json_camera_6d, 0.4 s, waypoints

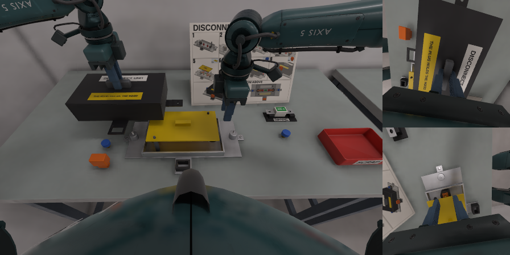R 101 -45 461, 1 65 76, 1 76 -65, 32. L -217 -134 477, 0 64 77, -2 -77 64, 16. Base. Head 0 50. Camera 458, 0 -64 -77
{"right": {"position": [0.101, -0.045, 0.461], "rotation": [1.000, -0.015, 0.003, 0.014, 0.763, -0.646], "gripper": 0.032}, "left": {"position": [-0.217, -0.134, 0.477], "rotation": [-1.000, 0.013, -0.010, -0.017, -0.767, 0.641], "gripper": 0.016}, "base": [0.000, 0.000, 0.000], "head": [-0.001, 0.873]}

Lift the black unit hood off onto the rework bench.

{"right": {"position": [-0.020, -0.041, 0.479], "rotation": [1.000, -0.012, 0.006, 0.014, 0.764, -0.645], "gripper": 0.032}, "left": {"position": [-0.360, -0.140, 0.552], "rotation": [-1.000, 0.014, -0.015, -0.021, -0.768, 0.640], "gripper": 0.008}, "base": [0.000, 0.000, 0.000], "head": [-0.001, 0.872]}
